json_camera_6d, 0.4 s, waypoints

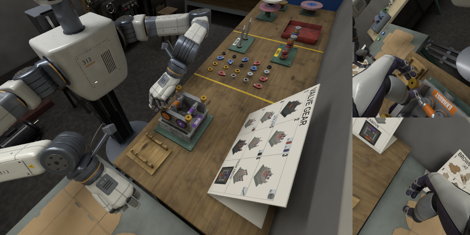R -137 225 493, 6 59 80, 83 42 -37, 24, tips 15 27 124, 23 66 126, 7 67 125, -9 40 66, -21 39 59. L -53 -53 657, 6 59 80, 82 -48 29, 28, tips 15 -26 124, 24 -69 125, 7 -68 125, -10 -40 63, -21 -38 57. Camera 657, -6 -59 -80
{"right": {"position": [-0.137, 0.225, 0.493], "rotation": [0.562, -0.684, 0.466, 0.825, 0.425, -0.372], "gripper": 0.024, "thumb": [0.015, 0.027, 0.124], "index": [0.023, 0.066, 0.126], "middle": [0.007, 0.067, 0.125], "ring": [-0.009, 0.040, 0.066], "little": [-0.021, 0.039, 0.059]}, "left": {"position": [-0.053, -0.053, 0.657], "rotation": [-0.562, -0.646, 0.516, 0.825, -0.482, 0.295], "gripper": 0.028, "thumb": [0.015, -0.026, 0.124], "index": [0.024, -0.069, 0.125], "middle": [0.007, -0.068, 0.125], "ring": [-0.010, -0.040, 0.063], "little": [-0.021, -0.038, 0.057]}}

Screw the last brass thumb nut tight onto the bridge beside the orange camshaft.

{"right": {"position": [-0.137, 0.225, 0.493], "rotation": [0.562, -0.683, 0.466, 0.825, 0.425, -0.372], "gripper": 0.024, "thumb": [0.015, 0.028, 0.124], "index": [0.023, 0.066, 0.126], "middle": [0.007, 0.067, 0.125], "ring": [-0.009, 0.040, 0.066], "little": [-0.021, 0.039, 0.059]}, "left": {"position": [-0.054, -0.053, 0.657], "rotation": [-0.977, -0.131, 0.167, 0.205, -0.791, 0.577], "gripper": 0.028, "thumb": [0.016, -0.026, 0.124], "index": [0.024, -0.068, 0.125], "middle": [0.007, -0.068, 0.125], "ring": [-0.010, -0.040, 0.066], "little": [-0.021, -0.039, 0.059]}}
